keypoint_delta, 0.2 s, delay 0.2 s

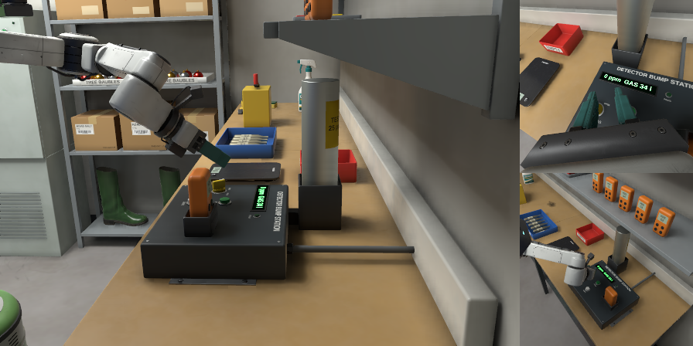R -96 273 1027, 70 63 34, 44 0 -90, 32. Camera 434, -1 29 96, 100 3 0

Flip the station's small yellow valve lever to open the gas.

R493543527488501511496501515
